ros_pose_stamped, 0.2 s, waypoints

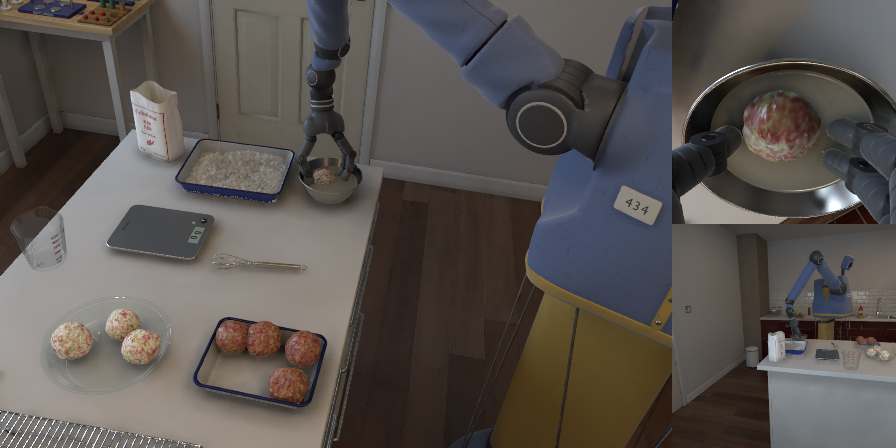R -81 -788 956, 18 25 -95, -82 57 0, 72, tips 0 -48 177, 15 46 178, -15 46 178. Base. Camera 1088 -60 1890, -67 -40 -62, -55 83 6
pose: {position: {x: -0.0809, y: -0.7878, z: 0.9555}, orientation: {x: -0.457, y: 0.876, z: 0.071, w: 0.138}}
gripper: {position: 0.0716}
thumb: {thumb_x: 0.0000, thumb_y: -0.0481, thumb_z: 0.1770}
index: {index_x: 0.0152, index_y: 0.0461, index_z: 0.1783}
middle: {middle_x: -0.0152, middle_y: 0.0459, middle_z: 0.1780}
base: {forward: 0.0000, left: 0.0000, turn_left: 0.000}

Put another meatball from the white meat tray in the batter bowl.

pose: {position: {x: -0.0811, y: -0.7881, z: 0.9668}, orientation: {x: -0.462, y: 0.885, z: 0.028, w: 0.060}}
gripper: {position: 0.0717}
thumb: {thumb_x: 0.0000, thumb_y: -0.0473, thumb_z: 0.1770}
index: {index_x: 0.0152, index_y: 0.0465, index_z: 0.1783}
middle: {middle_x: -0.0152, middle_y: 0.0461, middle_z: 0.1780}
